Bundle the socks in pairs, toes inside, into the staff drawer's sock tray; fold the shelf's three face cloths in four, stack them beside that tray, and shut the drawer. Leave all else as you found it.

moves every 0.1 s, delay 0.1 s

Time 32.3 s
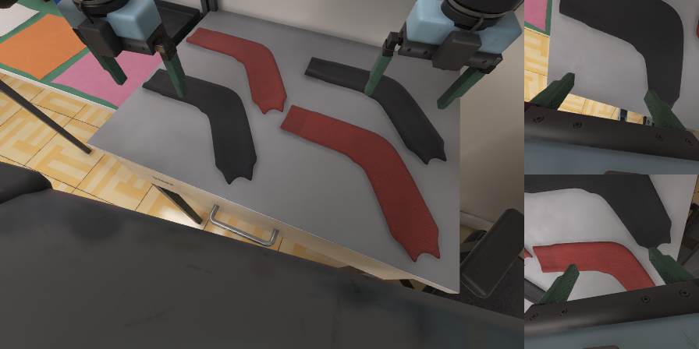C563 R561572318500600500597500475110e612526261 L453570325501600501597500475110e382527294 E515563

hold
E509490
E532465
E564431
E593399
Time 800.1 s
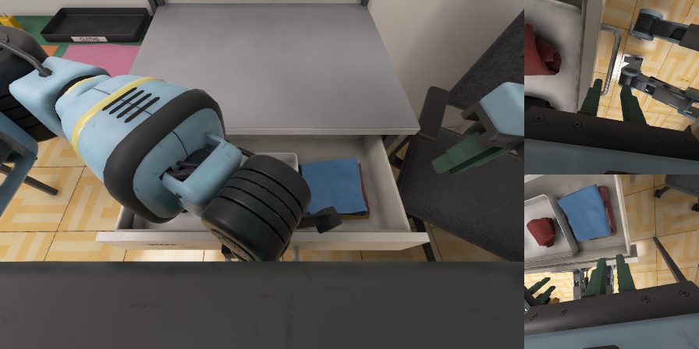C562 R570574287483599500599517501016e642531244 L501600259500600494500494400030e432544297 E500562

L500500500
hold
L500502500501500500500
L500505499502500500497
L501506498503500500500
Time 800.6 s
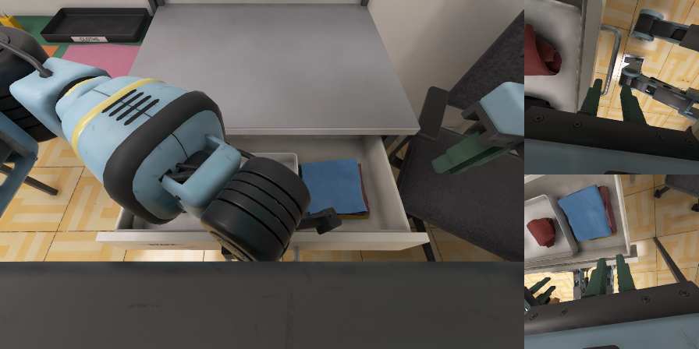C562 R570574288483599500599517501016e642531244 L501601259500600495500495400030e432544297 E500562

L501505498
L501505499502500500500
L500505499502500500500
L500505499503500500500
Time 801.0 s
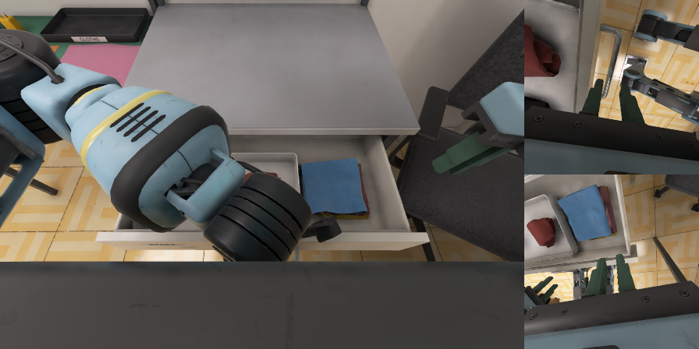C562 R570574288483599500599517501016e642531244 L501604258500600499500499400027e434545297 E500562

L500506499503500500500
L501506499
L500505499502500500500
L500505499503500500497
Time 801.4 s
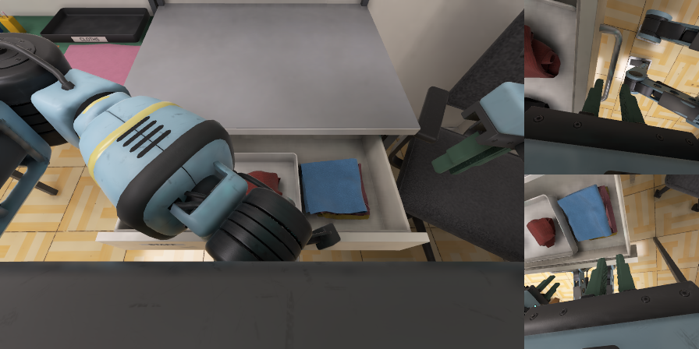C562 R570574288483599500599517501016e642531244 L501606258500600502500502400027e435546297 E500562

L500506500
L501506500502500500500
L500506500
L500505500502500500500
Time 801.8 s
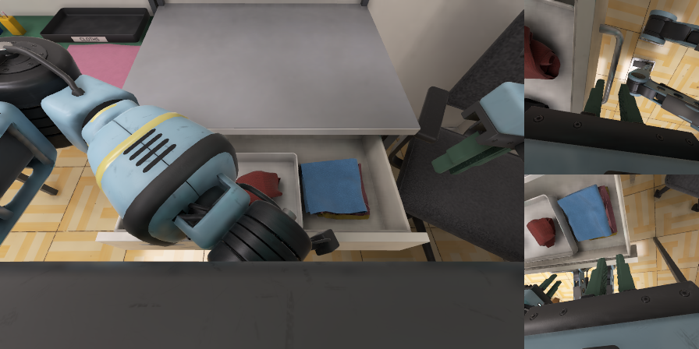C562 R570574288483599500599517501016e642531244 L501608257500600506500506400024e437547297 E500562

L500505500
L500506500
L500506500
L500506500
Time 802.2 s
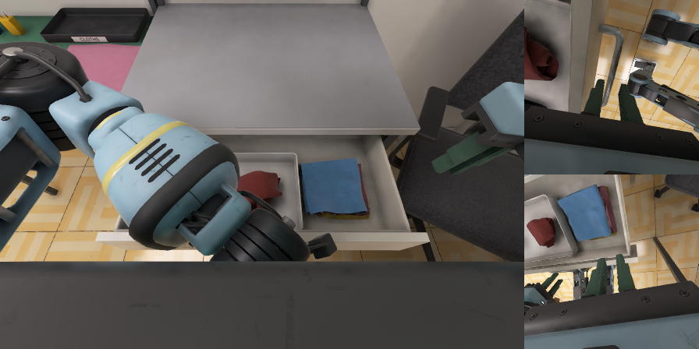C562 R570574288483599500599517501016e642531244 L501611257500600507500507400024e437548297 E500562

L500506500
L500506500
L500506500
L500506500
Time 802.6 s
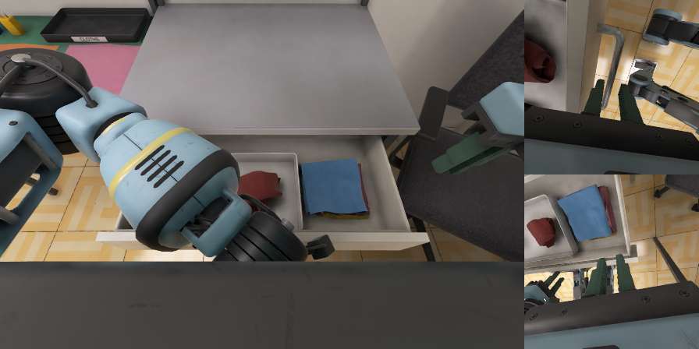C562 R570574288483599500599517501016e642531244 L501613258500600507500507400024e437550296 E500562

L500505500
L500505500
L500506500
L500506500
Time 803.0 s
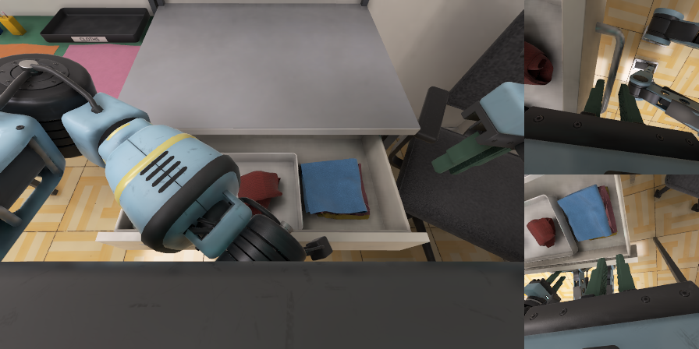C562 R570574288483599500599517501016e642531244 L501616258500600507500507400024e437552296 E500562

L500506500
L500506500
L500505500
L500505500
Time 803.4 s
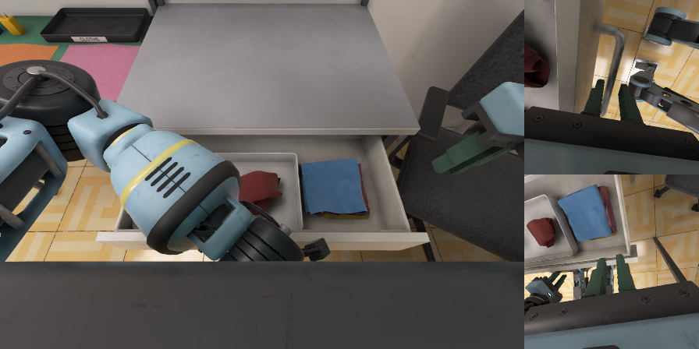C562 R570574288483599500599517501016e642531244 L501619258500600507500507400024e437553296 E500562

L500506500
L500506500
L500506500
L500505500
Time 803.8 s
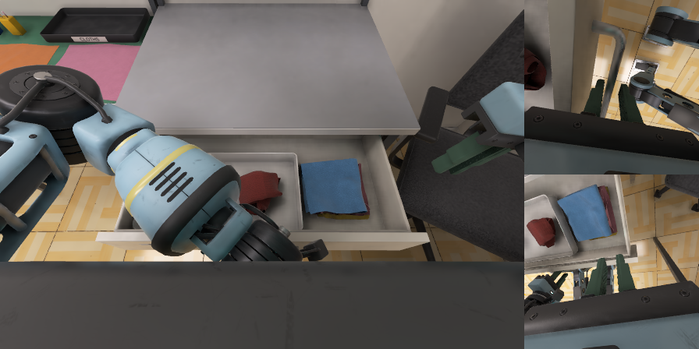C562 R570574288483599500599517501016e642531244 L501621258500600507500507400024e437555296 E500562

L500504500
hold
hold
L500500500500500500496
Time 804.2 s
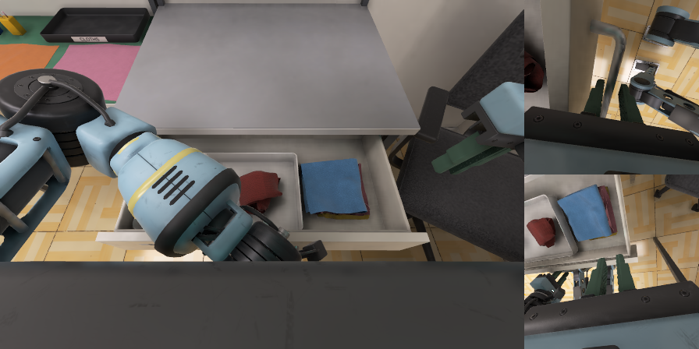C562 R570574288483599500599517501016e642531244 L501622258500600507500507400024e437556295 E500562

L500500502
L500500504501500500495
L500500508
L500500510502500500500
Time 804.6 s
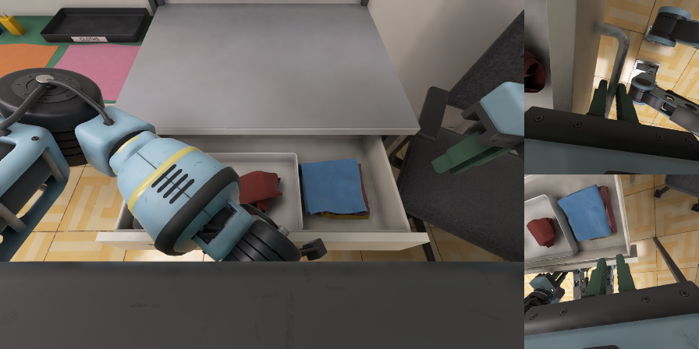C562 R570574288483599500599517501016e642531244 L501622259500600508500508400016e437556295 E500562

L500500512503500500500e499493501
L500500515504500500500
L500500517504500500500
L500500516504500500500
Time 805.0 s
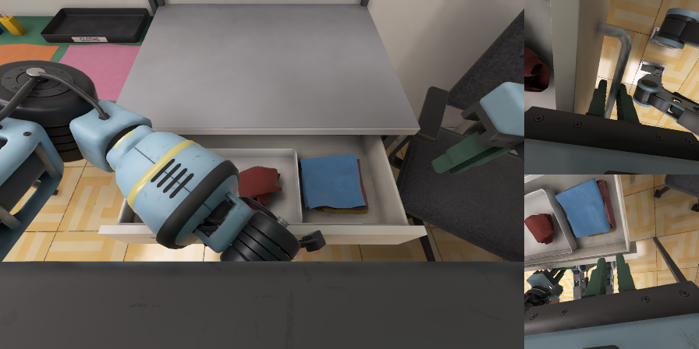C562 R570574288483599500599517501016e642531244 L501622264500599512500512401017e436553296 E500562

L500500516505500500500
L500500516505500500500
L500500516505500500500
L500500516505500500500
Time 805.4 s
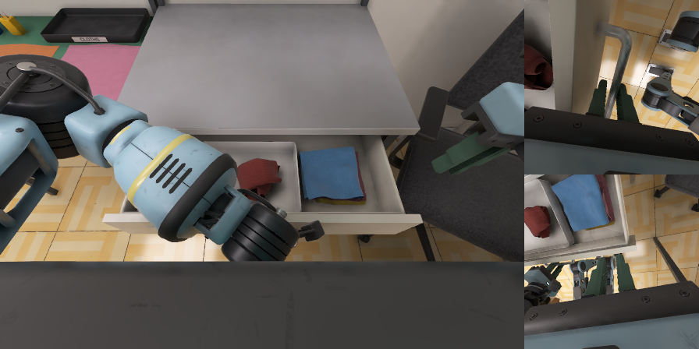C562 R570574288483599500599517501016e642531244 L501622270500598518500518402017e435552296 E500562

L500500516505500500500
L500500516505500500500
L500500516504500500500
L500500516504500500500
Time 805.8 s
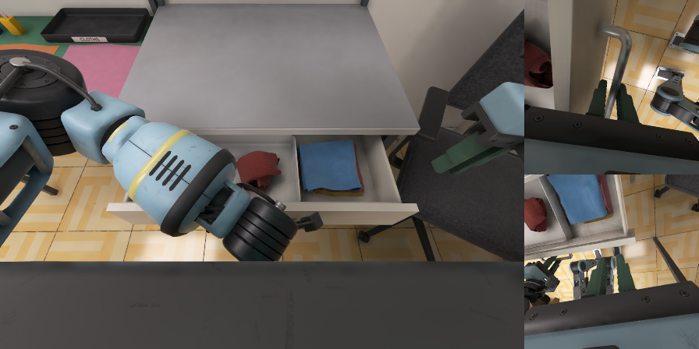C562 R570574288483599500599517501016e642531244 L501622275500597524500524403017e434551296 E500562

L500500516505500500500
L500500516505500500500
L500500516505500500500e500494501
L500500516505500500500e500494501
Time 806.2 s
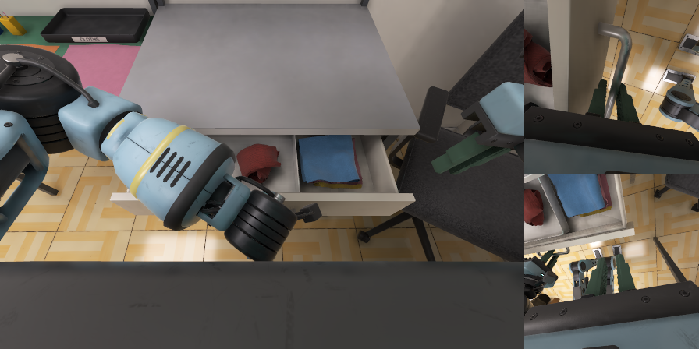C562 R570574288483599500599517501016e642531244 L501622281500596529500529404017e434549296 E500562

L500500516505500500500e501496500
L500500516504500500500
L500500516504500500500
L500500515504500500500
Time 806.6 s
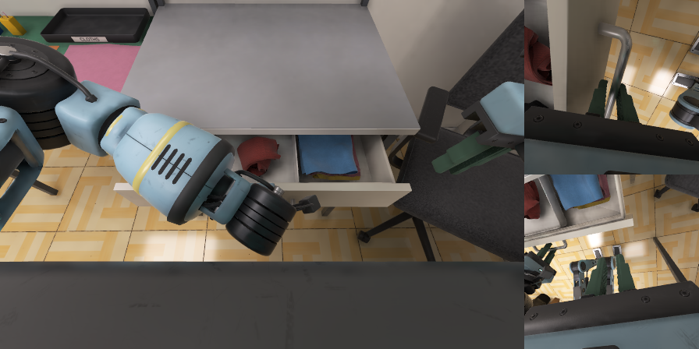C562 R570574288483599500599517501016e642531244 L501622287500594535500535406017e434547297 E500562

L500500515505500500500
L500500516505500500500
L500500516504500500500
L500499516504500500500
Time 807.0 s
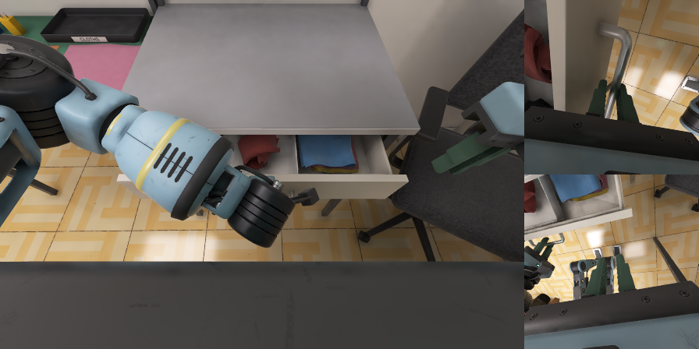C562 R570574288483599500599517501016e642531244 L501622293500591540500540409017e433547297 E500562

L500499516505500500500
L500499516505500500500
L500499516505500500500
L500500516504500500500e501497500
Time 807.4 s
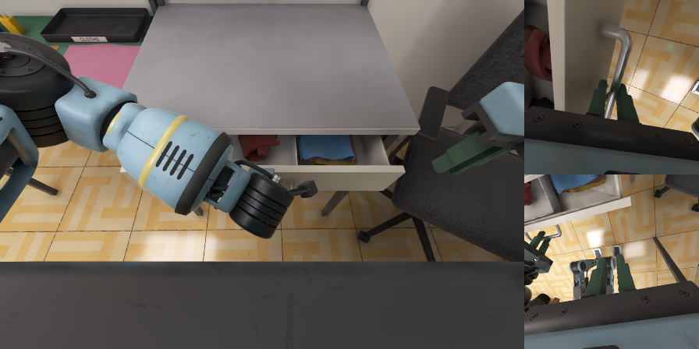C562 R570574288483599500599517501016e642531244 L501622299500589546500546411017e433546297 E500562

L500500515504500500500e502496500
L500499515505500500500
L500499515505500500500
L500499516504500500500
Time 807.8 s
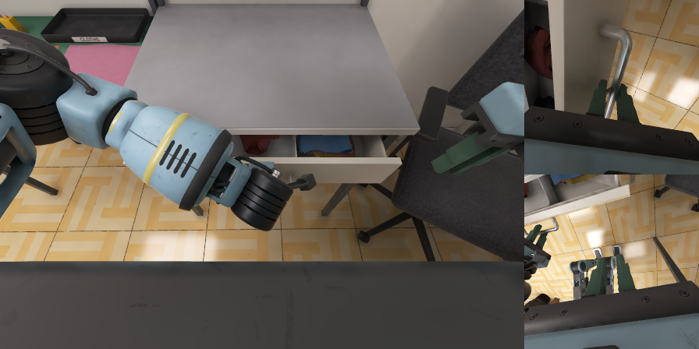C562 R570574288483599500599517501016e642531244 L501622305500586551500551414017e433545297 E500562

L500500515504500500500
L500500516505500500500
L500499515505500500500
L500499515504500500500
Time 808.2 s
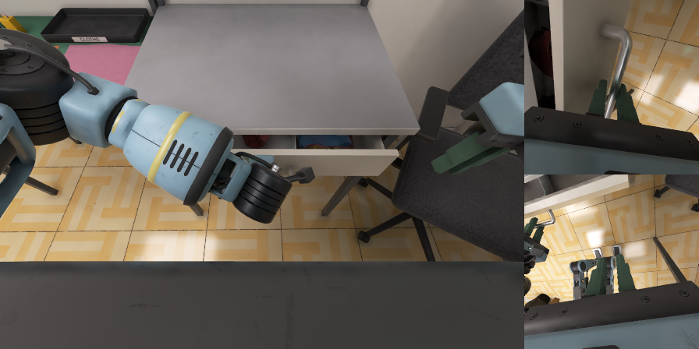C562 R570574288483599500599517501016e642531244 L501622310500583556500556417017e433545297 E500562

L500499514504500499500
L500499513504500499500
L500499511503500500500
L500500508
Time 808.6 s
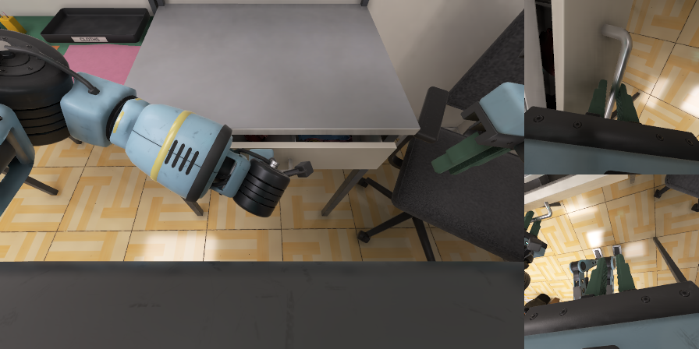C562 R570574288483599500599517501016e642531244 L501622315500580560500560420017e432546297 E500562

L500500505502500500500
Le501496501
hold
L500499501
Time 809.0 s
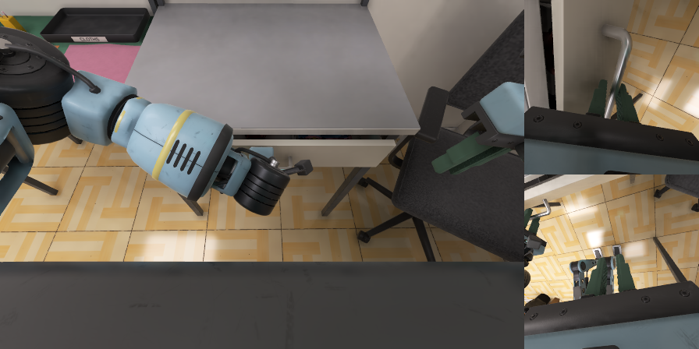C562 R570574287483599500599517501016e642531244 L501622317500579562500562421016e433545297 E500562

hold
L500499502
L500499504
L500499505
L500499505
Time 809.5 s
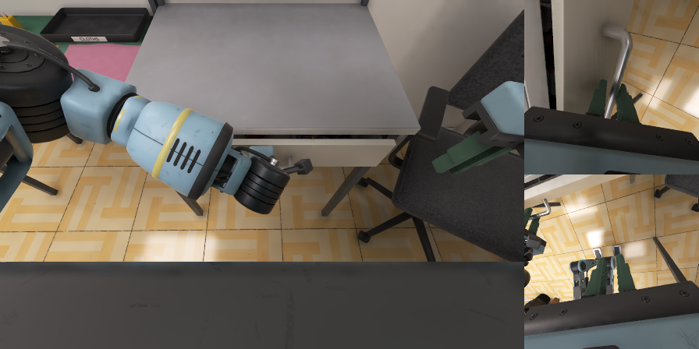C562 R570574288483599500599517501016e642531244 L501622317500579561500561421017e433545297 E500562

L500499505
L500499505
L500499505
L500499505
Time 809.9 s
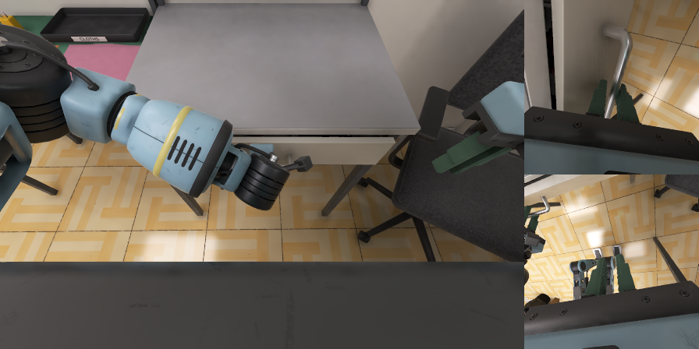C562 R570574287483599500599517501016e642531244 L501622319500579561500561421017e433544297 E500562

L500499505
L500499505
L500499505
L500499505
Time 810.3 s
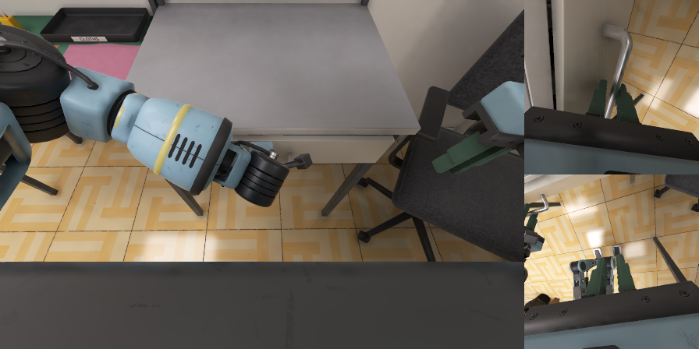C562 R570574287483599500599517501016e642531244 L501622320500579561500561421017e433544297 E500562

L500499505
L500499505
L500499505
L500499505
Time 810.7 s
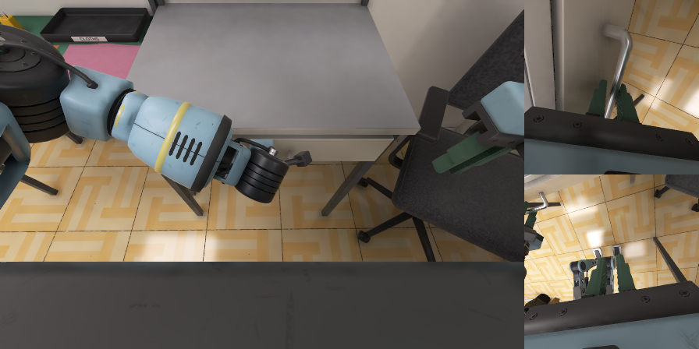C562 R570574287483599500599517501016e642531244 L501622322500579561500561421017e432544297 E500562

L500499505
L500499505
L500499505
L500499505
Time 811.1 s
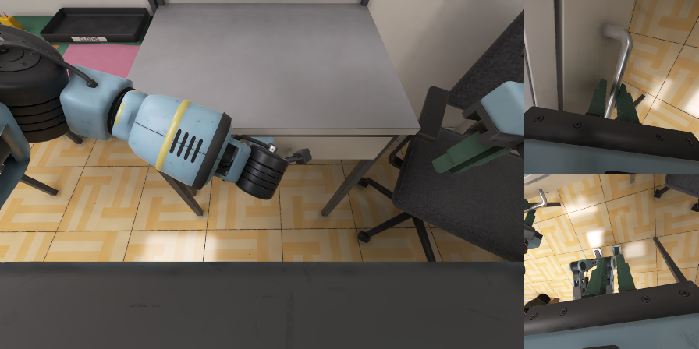C562 R570574287483599500599517501016e642531244 L501621323500579562500562421017e432544297 E500562

L500499505500499500500
L500499505
L500499504
L500498505
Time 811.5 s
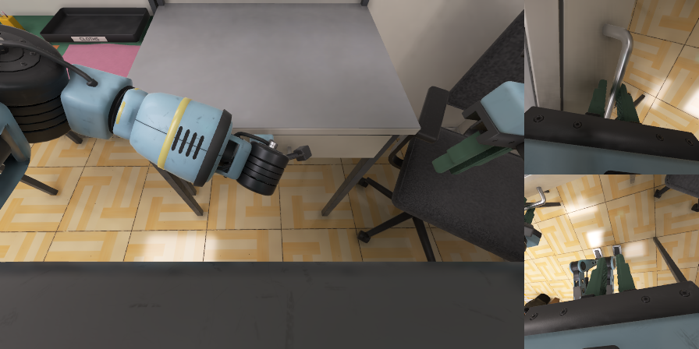C562 R570574287483599500599517501016e642531244 L501622324499579561501561421017e432544297 E500562

L500498506
L500500500500500500500
L500500500501500500500
hold
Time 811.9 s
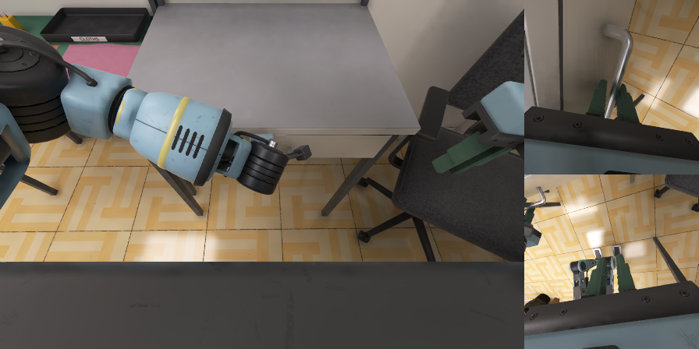C562 R570574287483599500599517501016e642531244 L501622324499580561501561421016e432544297 E500562

hold
hold
hold
L500498499500500500510
L500497497
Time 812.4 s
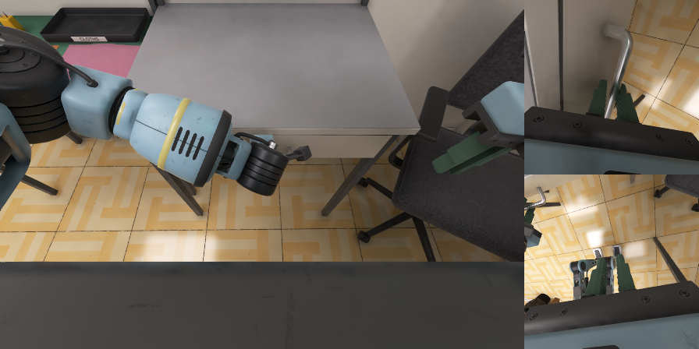C562 R570574287483599500599517501016e642531244 L501622324499579561501561421018e432545297 E500562

L500497494
L500496493
L500495493
L500494493
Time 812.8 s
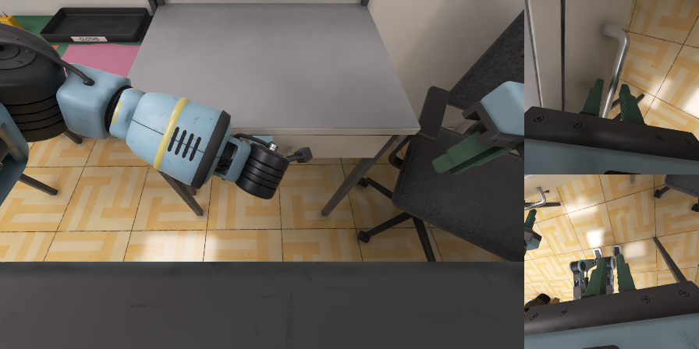C562 R570574287483599500599517501016e642531244 L501620322500579561501561421027e432544297 E500562

L500493493
L500492493
L500491495
L500491496
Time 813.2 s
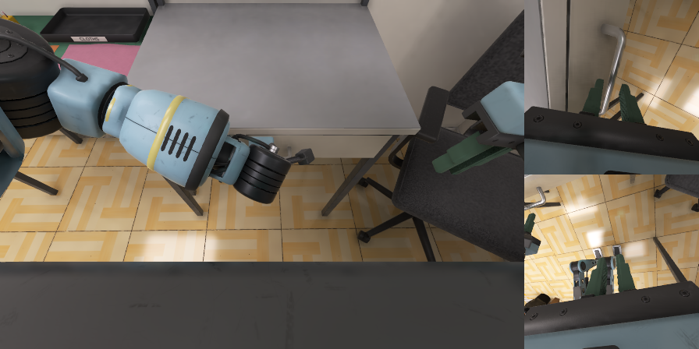C562 R570574287483599500599517501016e642531244 L501617319500579561501561421027e432542297 E500562

L500493497
L500495498
L501497499
hold
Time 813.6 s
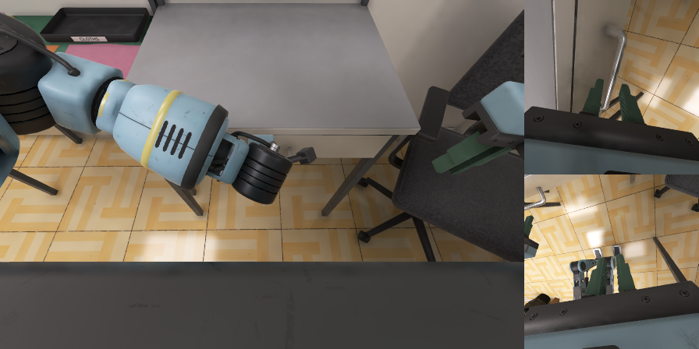C562 R570574287483599500599517501016e642531244 L501614318499579561501561421027e431541297 E500562

L500500500
hold
R500500500500500500505 L499499499500501500503
L498496497499501500500
R500499500500500500510 L495492494498500499506
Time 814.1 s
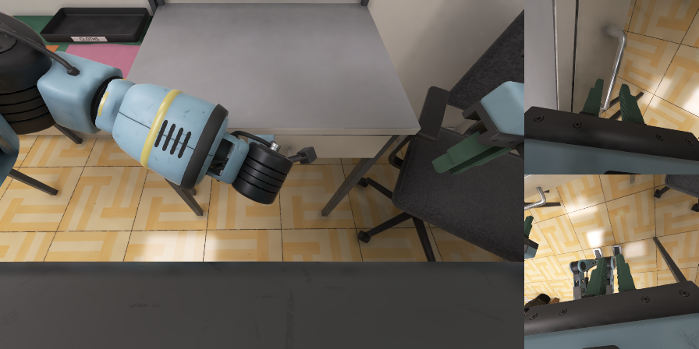C562 R570574287483599500599517501018e642531244 L501613318500579561500561421030e431540297 E500562

R500498500 L491487490496500499500e487487499
R500497500500500500510 L489484486495501499508
R500497500 L487481484494501499500
R500497500500500500510 L485479484493501498508
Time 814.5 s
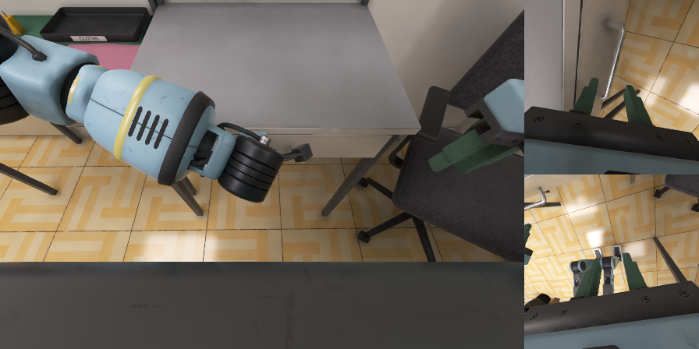C562 R570573287483599500599517501038e642531244 L498608313501582557500557418044e426536296 E500562

R500497500 L483480485492501498500
R500498500500500500510 L483481486492502498507
R500498500 L482481488493502498500
R500498500500500500507 L481481490493501499507
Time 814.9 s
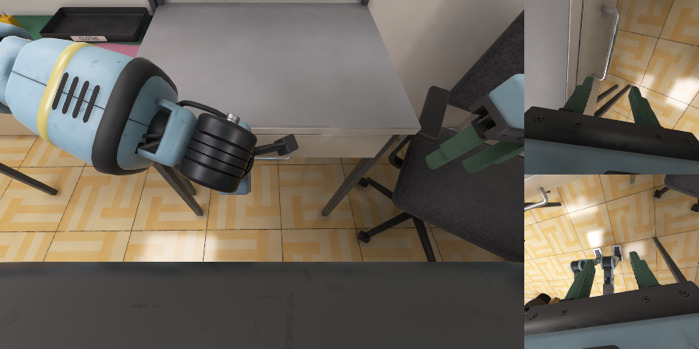C562 R570572287483599500599517501058e642531244 L491599307505588548500548412059e415530293 E500562

R500498500 L480483493494500499500e474486488
R500498500500500500506 L479483495494500499506
R500498500 L478484496494500500500
R500498500500500500506 L478484496495500500506
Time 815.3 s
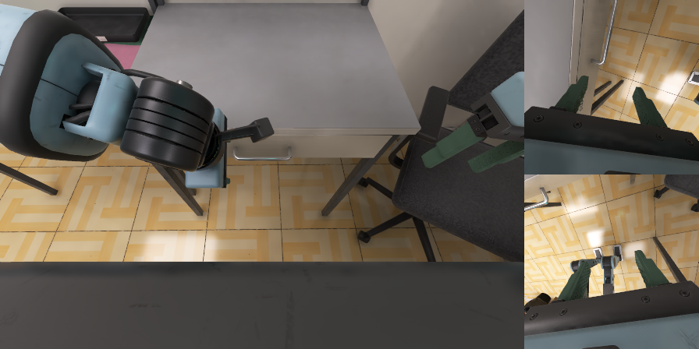C562 R570571287483599500599517501071e642530244 L482592303507592540500540408072e403525288 E500562

R500498500 L477484497496500500500
R500498500500500500507 L476484496495500500506
L476484496495500500500
R500499500500500500506 L475485496495500500507
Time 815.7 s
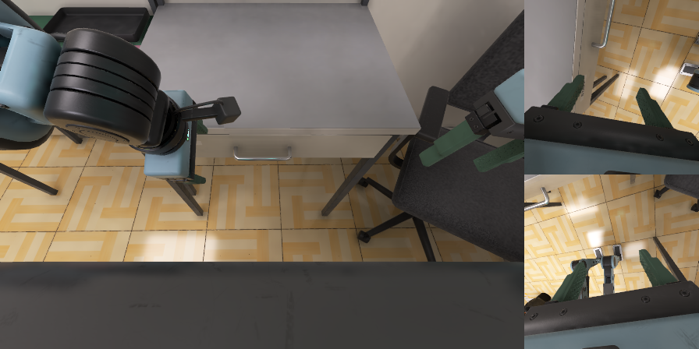C562 R570570287483599500599517501084e642530244 L472585302508594533500533406084e392522281 E500562

R500498500 L474486497495500500500e476494478
R500498500500500500506 L474486497495500500506
L474486496495500500500
R500499500500500500506 L473486496496500500506
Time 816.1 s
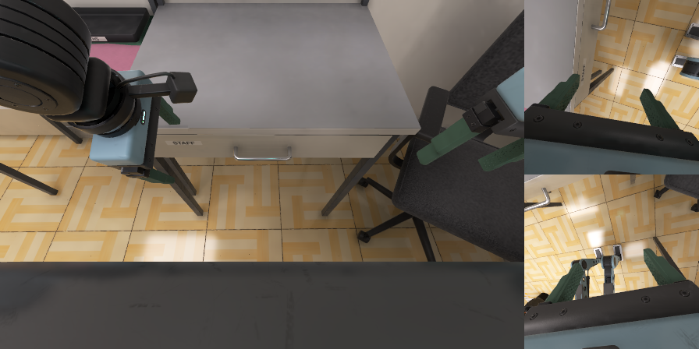C562 R570570288483599500599517501096e642530244 L461578300508596526500526403097e381520271 E500562

L472487497496500500500
R500498500500500500505 L472488497495500500505
L474489498495500500500
R500499500500500500503 L476491498496500500503
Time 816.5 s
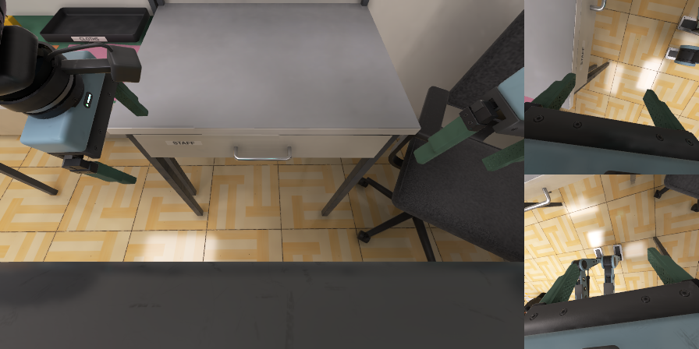C562 R570569288483599500598517501107e642530244 L449573298509598519500519402108e372521261 E500562

L480493498497500500500
L485495498498500500500
L492497499
hold
